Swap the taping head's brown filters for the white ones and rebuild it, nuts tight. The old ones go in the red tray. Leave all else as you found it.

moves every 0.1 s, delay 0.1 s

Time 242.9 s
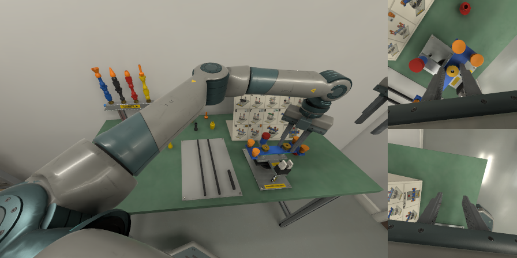C542 R666585348500600500507500400050e641536268 L595607343500600500581500442037e510539347 E526542

L499499499500430500500e502494497
L499499499500430500500
L499498499500430500500
L498498499500430500500
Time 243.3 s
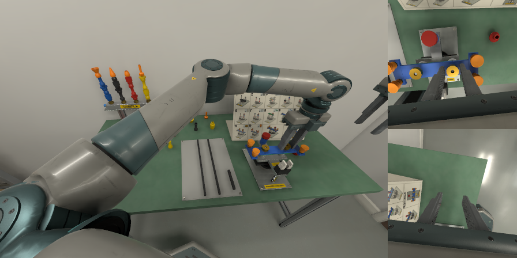C542 R666585348500600500507500400050e641536268 L596607343500600500597500523037e510536346 E526542

L498498499500430500500
L498499500500440500487
L498499500500462500500
hold
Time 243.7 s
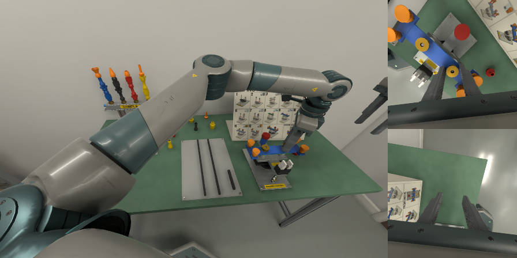C542 R666585348500600500507500400050e641536268 L595607343500600500549500587029e510534346 E526542

hold
L499499500500500500494
hold
hold
L499499499500524499500
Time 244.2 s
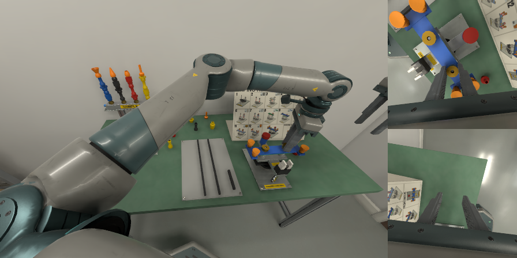C542 R666585348500600500507500400050e641536268 L595607343500600500536500593028e510533346 E526542

L499499500500547499500
L498499500500565500500
L498499500500569500500
L498499500500570500500
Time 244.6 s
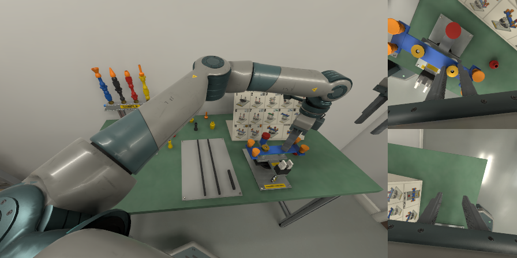C542 R666585348500600500507500400050e641536268 L596607343500600500579500561027e510535346 E526542

L498499500500570500500
L498499500500570500500
L498499499500570500500
L498499499500571500500
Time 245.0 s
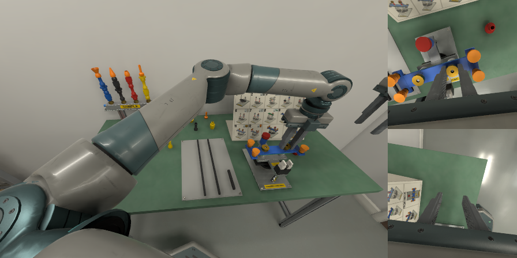C542 R666585348500600500507500400050e641536268 L595607343500600500598500481027e510537346 E526542

L498499500500571500500
L498499500500571500500
L498499500500570500500
L498499500500570500500
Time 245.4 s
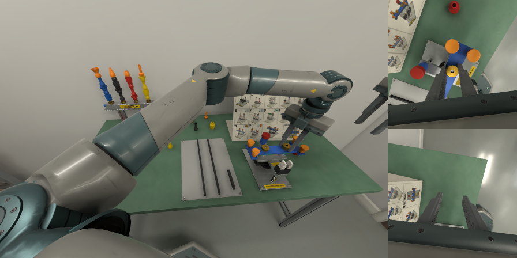C542 R666585348500600500507500400050e641536268 L596607343500600500550500413027e510539347 E526542

L498499500500570500500
L498499500500570500500
L498499500500570500500
L498499500500570500500
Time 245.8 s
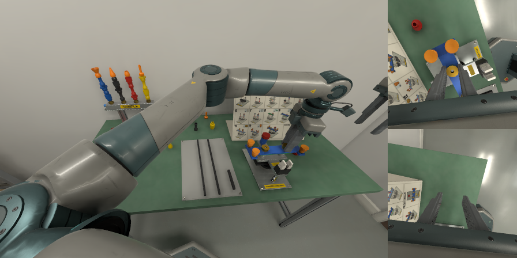C542 R666585348500600500507500400050e641536268 L596607343500600500468500405027e510541347 E526542

L498499500500571500500
L498499500500571500500
L498499500500571500500
L498499500500570500500
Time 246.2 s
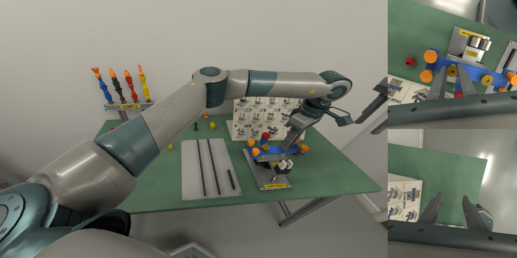C542 R666585348500600500507500400050e641536268 L596607343500600500408500462027e510542347 E526542

L498499500500570500500
L498499500500570500500
L498499500500570500500
L498499500500570500500
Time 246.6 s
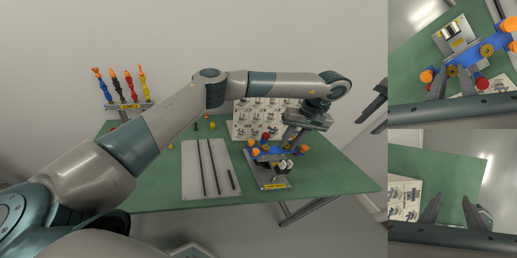C542 R666585348500600500507500400050e641536268 L596607343500600500410500544027e510543347 E526542

L498499500500570500500
L498499500500570500500
L498499500500554500500
L498499500500531500510
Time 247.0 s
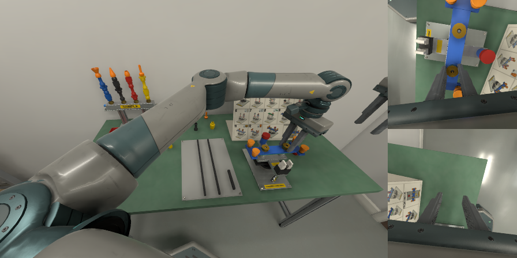C542 R666585348500600500507500400050e640536268 L595607343500600500473500596027e510544347 E526542

hold
hold
hold
L499499499500499500500
L499499499500483500500
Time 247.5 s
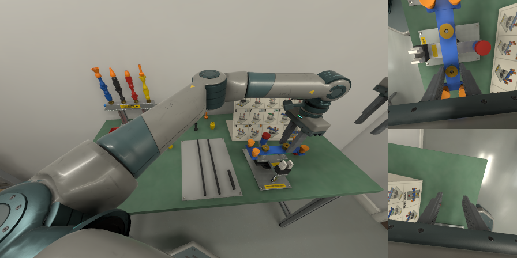C542 R666585348500600500507500400050e641536268 L595607343500600500490500600037e510544347 E526542

L499499499500460500500
L498499499500440500500
L498499499500432500500
L498499499500430500500
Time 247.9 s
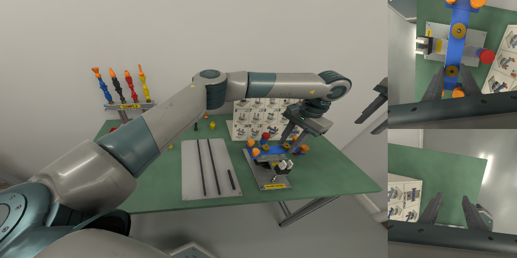C542 R666585348500600500507500400050e641536268 L596607343500600500454500589037e510544347 E526542

L499499499500430500500
L499499499500430500500
L499498499500430500500
L498498500500430500500
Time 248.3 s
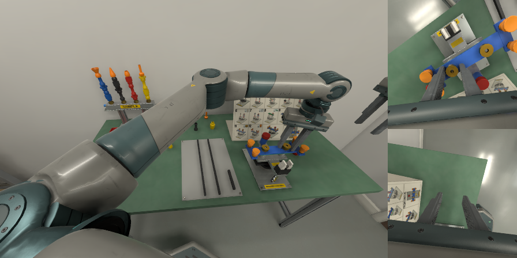C542 R666585348500600500507500400050e641536268 L596607343500600500403500524037e510543347 E526542

L498498500500430500500
L498499500500429500500
L498499499500429500500
L498499499500430500500
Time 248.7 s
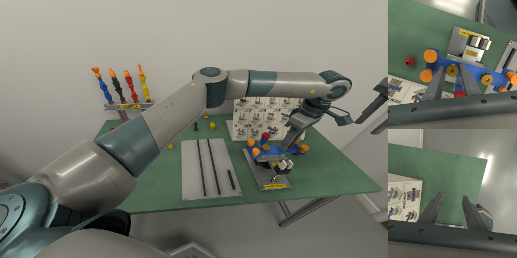C542 R666585348500600500507500400050e641536268 L596607343500600500418500443037e510542347 E526542

L498499499500430500500
L499499499500430500500
L499499499500430500500
L499499499501430500500
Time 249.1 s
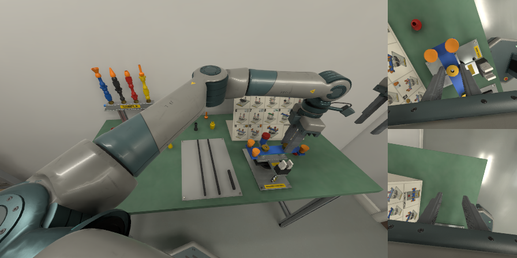C542 R666585348500600500507500400050e641536268 L595607343500600500489500401037e510541347 E526542

L498499500501430500500
L498499499500429500500
L498499499500429499500
L498499499500430500500
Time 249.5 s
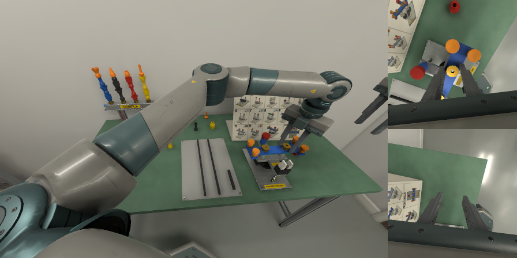C542 R666585348500600500507500400050e641536268 L595607343500600500567500426037e510539347 E526542

L498499500500430500500
L499499500500430500500
L499499499500430500500
L498498499500430500500
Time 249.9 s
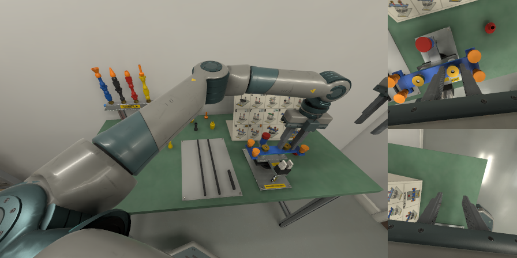C542 R666585348500600500507500400050e641536268 L595607343500600500600500502037e510538347 E526542

L498498499500430500500
L498498500500429500500
L498499499500440500487
L499499499500462500500
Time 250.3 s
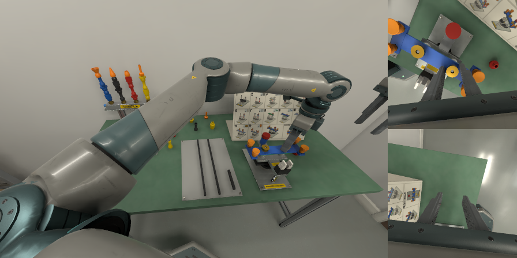C542 R666585348500600500507500400050e641536268 L595607343500600500564500576037e510535346 E526542

hold
hold
hold
L499499499500500500494
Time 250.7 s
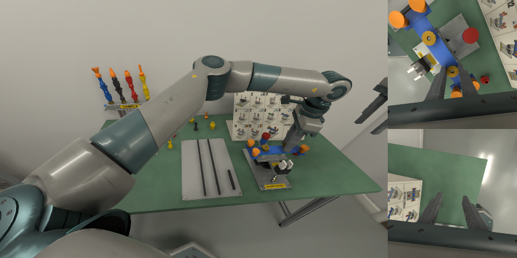C542 R666585348500600500507500400050e641536268 L596607343500600500536500593029e510535346 E526542

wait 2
L499499500500524500500
L499499500500548500500
L499499499500566500500
L498499499500569499500
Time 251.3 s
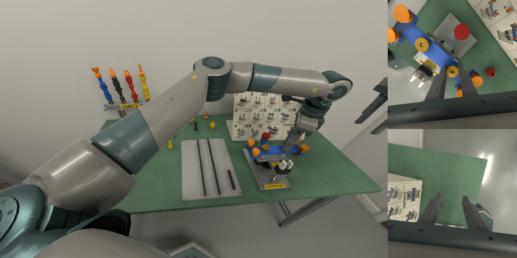C542 R666585348500600500507500400050e641536268 L596607343500600500565500576029e510535346 E526542

L498499499500570499500
L498499500500570500500
L498500500500570500500
L498500500500570500500
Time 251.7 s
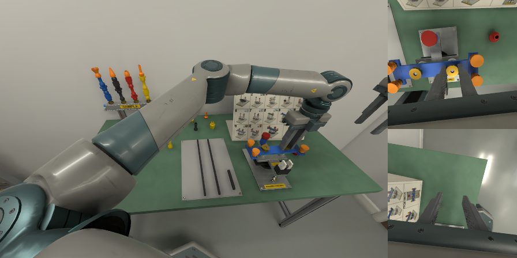C542 R666585348500600500507500400050e641536268 L595607343500600500600500502027e510537347 E526542

L498500500500570500500
L498500500500571500500
L498500500500571500500
L498500500500570500500
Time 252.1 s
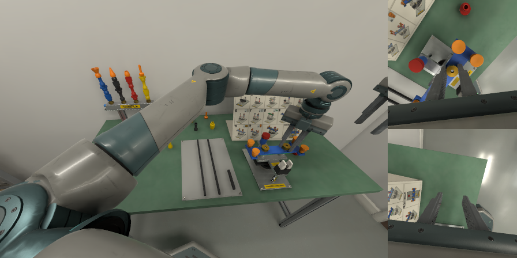C542 R666585348500600500507500400050e641536268 L596607343500600500567500426027e510539347 E526542

L498500500500570500500
L498500500500570500500
L498500500500570500500
L498500500500570500500
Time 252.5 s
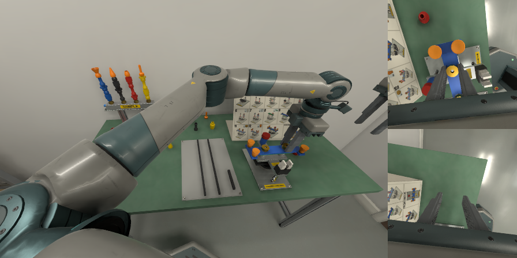C542 R666585348500600500507500400050e641536268 L596607343500600500489500401027e510541347 E526542

L498500500500570500500
L498500500500571500500
L498500500500571500500
L498500500500571500500
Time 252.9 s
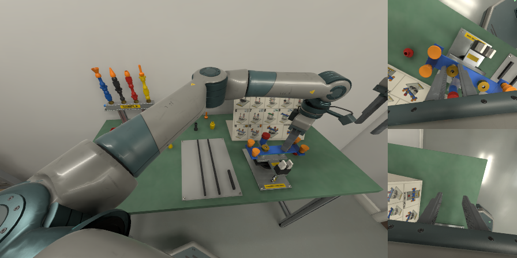C542 R666585348500600500507500400050e641536268 L596607343500600500418500443027e510542347 E526542

L498500500500570500500
L498500500500570500500
L498500500500570500500
L498500500500570500500
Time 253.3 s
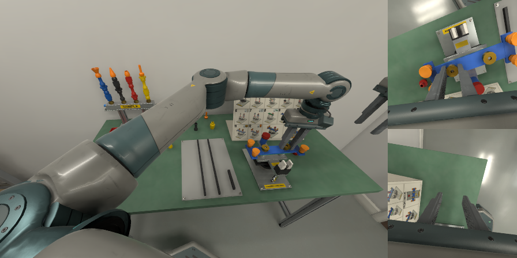C542 R666585348500600500507500400050e641536268 L596607343500600500403500524027e510543347 E526542

L498500500500570500500
L498500500500570500500
L498500500500570500500
L498500500500554500500
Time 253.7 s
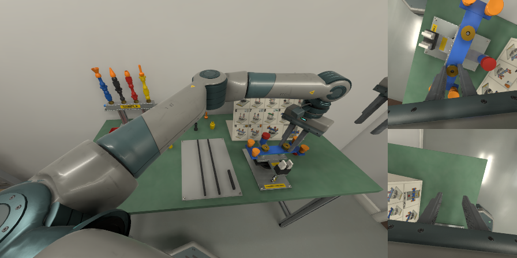C542 R666585348500600500507500400050e641536268 L596607343500600500454500589027e510544347 E526542

L498500500500531500510
hold
hold
L499498499500483499500
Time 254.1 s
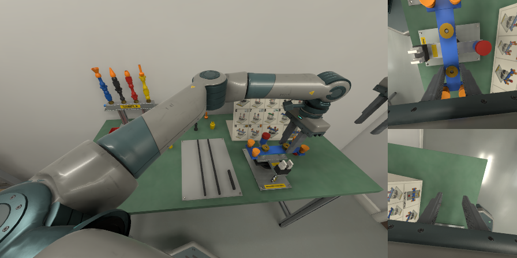C542 R666585348500600500507500400050e641536268 L595608343500600500490500600037e510544347 E526542

L499498498500460500500
L498498499500440500500
L498499499500432500500
L498499500500430500500
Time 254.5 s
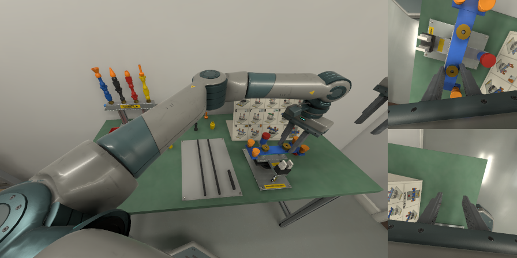C542 R666585348500600500507500400050e641536268 L595608343500600500445500584037e510544347 E526542

L499499499500430500500
L499499499500430500500
L499499499500429500500
L498498499500429500500
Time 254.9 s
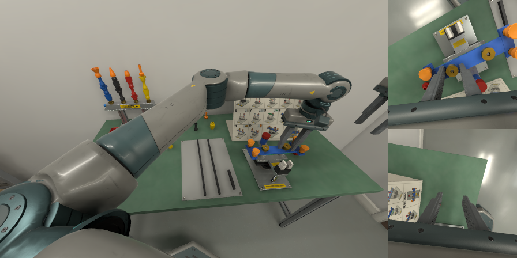C542 R666585348500600500507500400050e641536268 L596608343500600500401500514037e510543347 E526542

L498498499500430500500
L498498499500430500500
L498499500500430500500
L498499500500429500500
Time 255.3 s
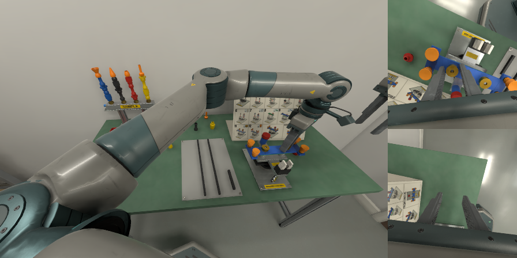C542 R666585348500600500507500400050e641536268 L595608343500600500424499435037e510542347 E526542

L498499500500430500500
L499499499500430500500
L499499499501430500500
L499499499501430500500
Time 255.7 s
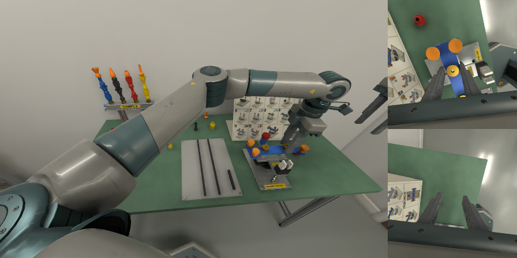C542 R666585348500600500507500400050e641536268 L595608343500600499499499400037e510541347 E526542

L498499499501430500500
L498499499500430499500
L498499500500429499500
L498499500500429500500
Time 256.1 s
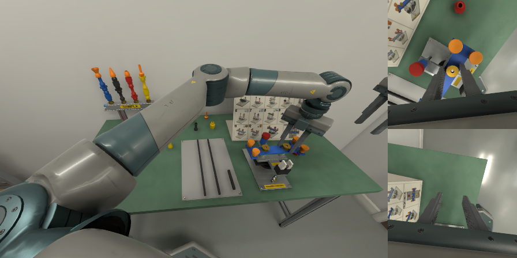C542 R666585348500600500507500400050e641536268 L595608343500600500575500433037e510540347 E526542

L499499499500430500500
L499499499500430500500e504493496
L499499499500430500500
L498498499500430500500
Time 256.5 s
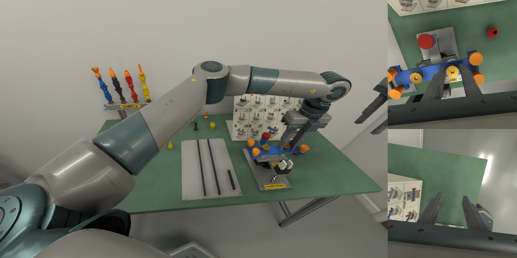C542 R666585348500600500507500400050e641536268 L595608343500600500599500513037e510538347 E526542

L498498499500430500500
L498498499500430500500
L498499500500440500463
L499499500500462500500
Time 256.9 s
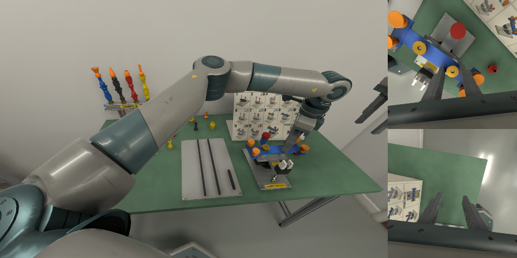C542 R666585348500600500507500400050e641536268 L595607343500600500556500583037e510535346 E526542

hold
hold
hold
hold
L499499500500523500500
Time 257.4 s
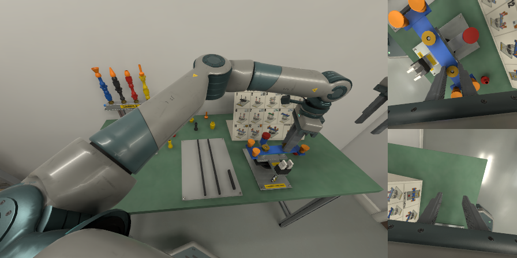C542 R666585348500600500507500400050e641536268 L596607343500600500536500593028e510534346 E526542

L499499500500546500500
L498499500500564500500
L498499500500568499500
L498499499500568499500
